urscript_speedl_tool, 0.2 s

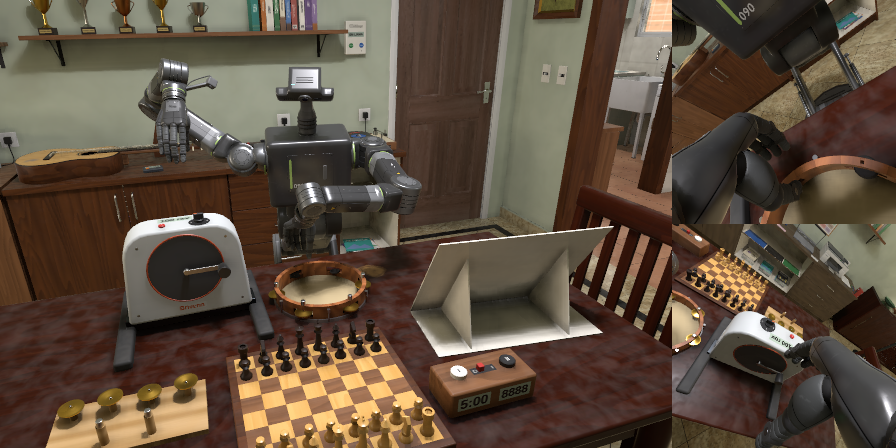R -414 297 1228, 0 100 0, 15 0 -99, 96, tips 15 -12 123, 21 106 124, 4 106 125, -13 107 122, -28 104 102. L -101 600 1241, -1 100 0, 39 1 -92, 41, tips 15 -18 124, 21 -75 125, 4 -75 125, -12 -76 122, -27 -78 109. Base. Camera 1450, -1 38 92, 100 2 0

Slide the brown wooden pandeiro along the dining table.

speedl(in_tool([0.000, 0.000, 0.000, 0.00, 0.00, 0.00]), a=5) # right
rq_move(0) # right
set_thumb([0.000, 0.000, 0.000]) # right
set_index([0.000, 0.000, 0.000]) # right
set_middle([0.000, 0.000, 0.000]) # right
set_ring([0.000, 0.000, 0.000]) # right
set_little([0.000, 0.000, 0.000]) # right
speedl(in_tool([0.008, -0.001, 0.002, 0.00, 0.01, 0.19]), a=5) # left
rq_move(146) # left
set_thumb([0.000, 0.000, 0.000]) # left
set_index([0.000, 0.000, 0.000]) # left
set_middle([0.000, 0.000, 0.000]) # left
set_ring([0.000, 0.000, 0.000]) # left
set_little([0.000, 0.000, 0.000]) # left
set_base([0.000, 0.000, 0.00])
